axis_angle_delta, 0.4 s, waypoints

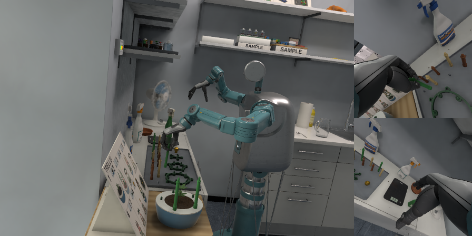R 411 -291 347, 0 0 -100, 100 0 0, 96, tips 15 -12 123, 21 106 124, 4 106 125. L 522 345 169, 3 0 -100, -97 -23 -3, 3, tips 14 -36 125, 21 -56 125, 5 -52 123. Base. Camera 408 1713 607, 6 -98 -20, -99 -9 12

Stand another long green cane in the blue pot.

right position: 0.0 0.0 0.0; rotation: -0.92 -0.37 -0.15 0.1
left position: -6.8 13.3 1.8; rotation: -0.05 0.03 1.00 15.5; gripper: 0.0; thumb: -0.1 -1.1 -0.3; index: -0.1 0.6 -0.2; middle: 0.0 0.5 -0.3
base: 0.0 0.0 0.0
